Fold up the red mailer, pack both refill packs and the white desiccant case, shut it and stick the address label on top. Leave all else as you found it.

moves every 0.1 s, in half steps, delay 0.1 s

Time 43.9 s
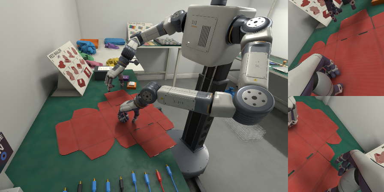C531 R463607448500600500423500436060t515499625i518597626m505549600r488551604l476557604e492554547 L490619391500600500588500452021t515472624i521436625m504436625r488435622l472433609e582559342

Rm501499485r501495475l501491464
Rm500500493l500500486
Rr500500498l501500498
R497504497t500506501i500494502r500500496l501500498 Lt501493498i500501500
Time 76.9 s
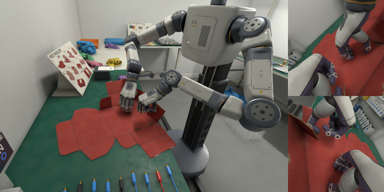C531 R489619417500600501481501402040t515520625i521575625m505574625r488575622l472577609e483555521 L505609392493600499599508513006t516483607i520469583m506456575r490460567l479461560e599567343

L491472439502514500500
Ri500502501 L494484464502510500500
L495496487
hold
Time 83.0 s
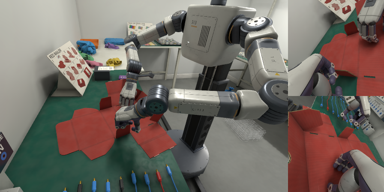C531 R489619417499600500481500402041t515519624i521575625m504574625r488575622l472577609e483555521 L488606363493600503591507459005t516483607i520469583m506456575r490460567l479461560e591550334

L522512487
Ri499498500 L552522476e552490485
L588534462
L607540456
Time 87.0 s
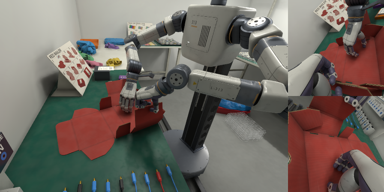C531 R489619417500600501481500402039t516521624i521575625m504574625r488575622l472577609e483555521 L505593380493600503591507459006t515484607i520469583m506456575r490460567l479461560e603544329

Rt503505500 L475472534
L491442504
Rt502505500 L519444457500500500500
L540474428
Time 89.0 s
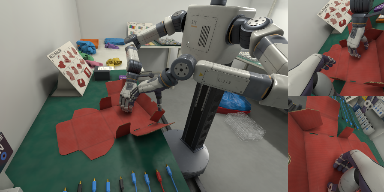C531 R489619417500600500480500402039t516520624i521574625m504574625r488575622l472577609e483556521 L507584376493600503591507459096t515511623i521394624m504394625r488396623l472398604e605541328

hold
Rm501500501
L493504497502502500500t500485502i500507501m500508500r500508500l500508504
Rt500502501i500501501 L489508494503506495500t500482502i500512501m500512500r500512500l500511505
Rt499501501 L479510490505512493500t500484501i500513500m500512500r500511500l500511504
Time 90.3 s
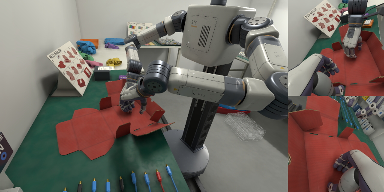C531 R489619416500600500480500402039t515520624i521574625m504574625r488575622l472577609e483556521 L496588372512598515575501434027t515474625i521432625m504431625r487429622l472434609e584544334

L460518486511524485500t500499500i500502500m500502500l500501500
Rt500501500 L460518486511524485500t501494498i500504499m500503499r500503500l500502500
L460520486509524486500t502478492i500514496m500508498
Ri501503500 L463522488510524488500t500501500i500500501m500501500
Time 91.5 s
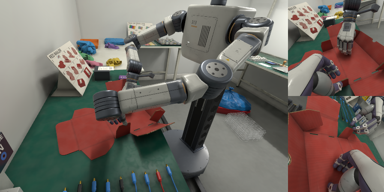C531 R489619416500600500480500402040t515520625i521574626m504574625r488575622l472577609e483556521 L484602368535591521551500414015t515468624i521438625m504438625r487438622l472436609e553545355

Ri500503500 L500536498
Rt500499500 L500536500
L498532500
L498524498
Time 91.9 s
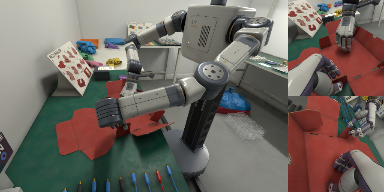C531 R489619416500600500480500402040t515520624i521575625m504574625r488575622l472577609e483556521 L485609369535591521551500414015t515468624i521438625m504438625r487438622l472436609e552548358

Rm500501500 L498514498
L498508498
hold
Rt501499501
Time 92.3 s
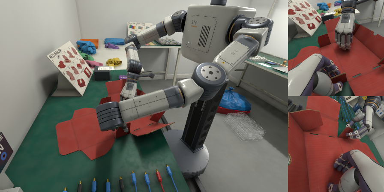C531 R489619416500600500480500402040t514520624i521574625m504574625r488575622l472577609e483556521 L485611369535591521551500414015t515468624i521438625m504438625r487438622l472436609e552548359

Lt500498500i500501500m500502500r500503500l500503500
Lt500496500i500504500m500504500r500506500l500506500
Lm500505500r500506500l500506500
Lt500496500i500504500m500505500r500506499l500506500
Ri500502501 Lt500497500i500504500m500505500r500506499l501506500
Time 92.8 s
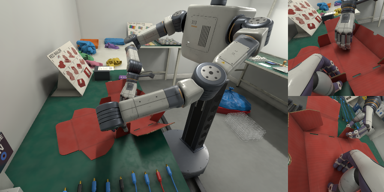C531 R489619416500600500480500402040t514520624i521574625m504574625r488575622l472577609e483556521 L485611369535591521551500414008t515465624i521442625m504443625r487444622l472442610e552548359

Rt502499501 Lt500497500i500504500m500505500
Lt500496500i500505500m500505500r500501500
Lt500501500i500505500r500499500
L495504497500500500500t501495498i500501499m500501499r500501500l500503500
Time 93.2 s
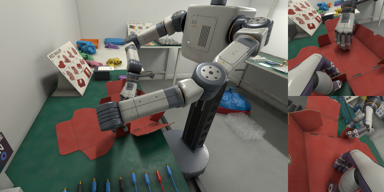C531 R489619416500600500481500402040t515519624i521574626m504575625r488575622l472577609e483556521 L485611369535591521551500414001t515463625i521447625m504447626r487447622l473447610e552548359

Lt502487496i500504498m501503498r500502499
Lt502479492i499506496m501504497r501503499
Rt502499500 Li499508496m500506497
Ri500503500 Li499509496m500507497
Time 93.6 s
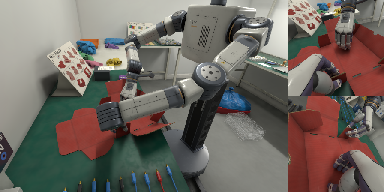C531 R489619416500600500481500402040t515519624i521574626m504575625r488575622l472577609e483556521 L485611369535592521551500414000t515461624i521448624m504447625r487447622l472449610e551548359

Ll501502499
Rt502499501
hold
hold
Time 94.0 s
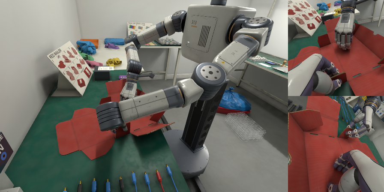C531 R489619416500600500481500402040t515519624i521574625m504575625r488575622l472577609e483556521 L485611369535592521551500414000t515461624i521448624m504447626r488447622l472450609e551548359

L500502500497500505500e521500475
L505498503494500510500
Rt503498501 L511496506491500516500
L517494511488498521500
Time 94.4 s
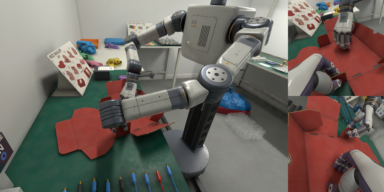C531 R489619416500600500481500402040t515519624i521574625m504575625r488575622l472577609e483556521 L486611369529594517550500414000t515461624i521448624m504447626r488447622l472451609e558549352

Ri499503500 L524494515485498526500
L529494518484498528500
Ri499503501 L533498521482500531500
Rt500503500i500499500m500499500 L534500523481500533500
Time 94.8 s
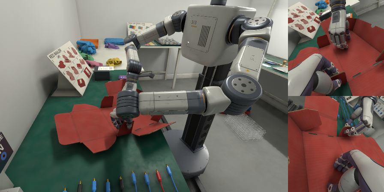C531 R489619416500600500481500402042t516519624i521575625m504574625r488575622l472577609e483555521 L489610371514599508551500414000t514460624i521448625m504448626r488448622l472451609e570551344

Rt500510499i500495500m500498500 L535506527481500533500
Rt500516497i500492499m500496499 L537512527481500533500
L537520527483500532500
Rt500513498i500493499 L536526525482502531500e566504482
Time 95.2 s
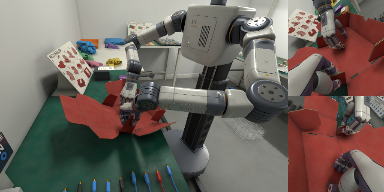C531 R489619416500600499481499402036t515522624i521575625m504571624r488575622l472577609e483556521 L494609375487599492551500414000t513461624i520448625m504448625r488448621l471450609e588552336

Rt500508499i500494499m500501500 L534532523484502528500t505482493i500508497m501506496l503501500
Rt500500501i500496500m500502501 L529536518483500526500
Rt500498501i500497500 L524538515486500521500
Rt500497501i500498500 L517534511491500516500
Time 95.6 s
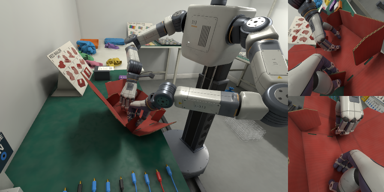C531 R489619416500600498480498402031t515527623i521574625m504572625r488575622l472577609e484556521 L498611378470593482551500414000t513460623i521447625m505448624r488449621l474450610e596552334

Rt500496501m500501500 L510534506496500509500
Rt500495501 L507534503499500504500i499510496m500506498l499501499
Ri500499500m500502500 L504534499
Rt500494501 L503532497500500498500
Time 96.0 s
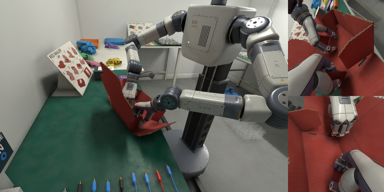C531 R489619416499600498480498402032t515527623i521574625m504573625r488575622l472577609e484556521 L500614380462590479551501414000t514460623i521446625m505448624r488449621l474451609e601555334

Rt500494502 L499526496
Lt503484494l500499500
hold
hold
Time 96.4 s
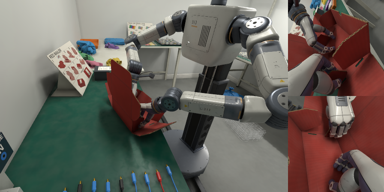C531 R489619416499600499480498402032t515527623i521574625m504574625r488575622l472577609e484556521 L501616380462590478551501414000t515460623i521446625m505449624r488449621l473451608e601556335

R498502509t500493502
R500470510504498499500t500492502i500500501m500501501l500501500
R502420508t500491501i500501500m500502500r500501500l500502500 L497516495
R510382506496494501500m500502500
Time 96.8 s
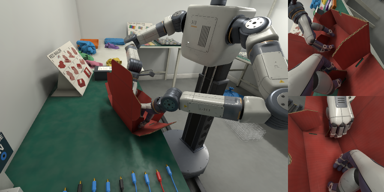C531 R490613418500600500481500402040t515520625i521575625m504575625r488576622l472578609e482553523 L501616380463590479551501414000t516460623i521446625m505449624r488450621l475451608e601556335

R545388521484486500500 Li499511495m500505498l498499501
R584420537471478500500r500501500
R619462550459470499500e535506597
R635490554451466499500
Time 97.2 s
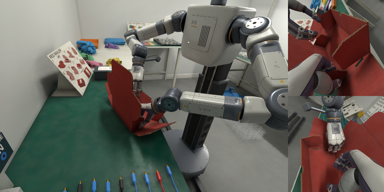C531 R503596423500599483493483402044t515518624i521576625m504576625r488577622l472579609e484549535 L501616380462590479551501414000t516460623i521446625m504449625r488450621l474450609e601556335

R645508554446464497500
R640518549448466497500
R612550525463474498500
R577584495479486498500
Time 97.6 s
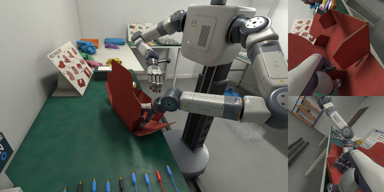C531 R527597431506589456512455411044t515518624i521576625m504576625r488577622l472579609e494554550 L501616380462590478551501414000t516460623i521446625m504449625r488450621l474451609e601555335

R545604470
R518596459498498498500
R482560457
R454522457
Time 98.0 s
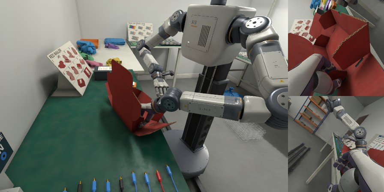C531 R535614425508587451515450415044t515518624i521576625m504576625r488577622l472579609e504568548 L501616380462590478551501414000t516460623i521446625m504449625r488450621l474450609e601555335

R442498461 Lt502485495i499511496l498501500
R450496468 L499516494500498498500
R469500482 L505518495493494508500
R486500491 L510520498486490519500
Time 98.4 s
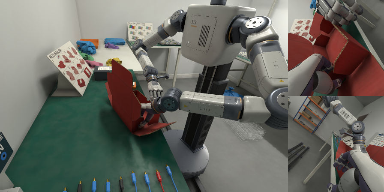C531 R526615419508587451516450415044t515518624i521576625m504576625r488577622l473579609e497566540 L501616380461589477552500415000t515460624i521446625m504448625r488449621l474451609e602556335

L510520500477490526500
L506520501473490526500
R498502498 L504520499471490525500t503484494r500502499l502501499
L502520500470490523500
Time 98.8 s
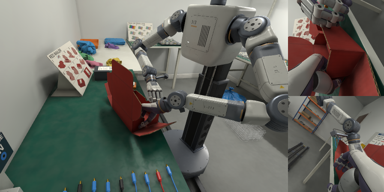C531 R525615418508587451515450415044t515518624i521576625m504576625r488577622l473579609e497566540 L501617380448576461557497418000t514460624i521447625m504448625r488449621l472450609e610564340

L502518498472490522500
Rl499500500 L499518496478492521500
L501516494487494513500
Rl498500499
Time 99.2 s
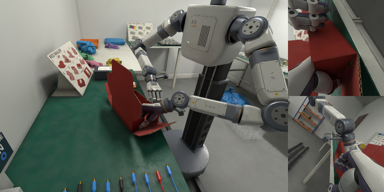C531 R525615419508587451515450415044t515518624i521576625m504576625r488577622l473579609e497566540 L501617380441563449561494421000t514460624i521447625m504448625r488449621l473450609e614572345

hold
hold
Rl499500500
R496498501502500500500t500505500i500496500m500495500r500495500l500495501 Lt503480492i499511495m500508496r500503499l502501500
R490486521515504501500 Lt505467483i499518491m501511494r501505498
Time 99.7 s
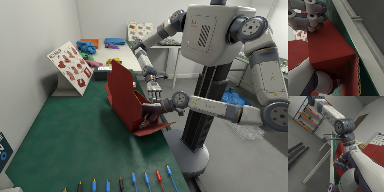C531 R525615419508587451515450415044t515518624i521576625m504576625r488577622l472578608e496566540 L501617380441562448562493422000t515460624i521447625m504448626r488449621l473450609e614573346

R479472544527510502500i500496500m500495500r500495500 Lt506463478i499521489m501513492r501506497l502502499
R468458568538514504500t500503500i500499500m500499500 Lt506462478
R458454587542514505500t501515497i500493499m500497499 Lm499514492
R443458605536508504500t500505499i500498500m500499500 Ll500501499
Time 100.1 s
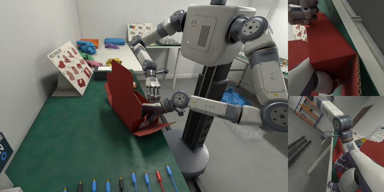C531 R521609429504594467510466406033t515524624i521572625m504571625r488571622l472573609e492554546 L501617380441562448562493422000t515459624i521448625m507448625r488449621l474451609e614573346

R427464616527504502500t501513497i500493499m500496499 Lt506463478
R417470625519500502500t499492502i500502501m500501501
R413472627516500500500
R415474625515500501500
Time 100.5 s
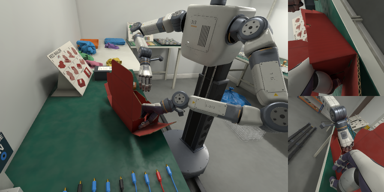C531 R507602452501599483508483402024t515530624i521568625m504569625r488571622l472573609e495531563 L501617380441562448562493422000t515459623i521448625m507448625r488449621l474451608e614573346

R410474624515500501500
R401478610513494501500t500499500
R390484587507486503500 Lm498515491r501506497l501501500
R381496536497474505500
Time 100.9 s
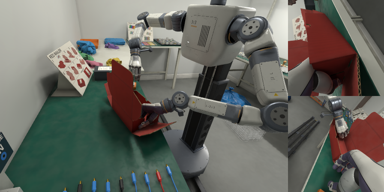C531 R490598475500600492510492401032t515524625i521570625m504570625r488571622l472573609e506520576 L501617380441562448562493422000t515459623i521448625m507448625r488449621l474450608e614573346

R373508491489464506500
R373518454483458508500e420532423 Lm501513493l501501499
R382520446479458507500
R409518450472462502500
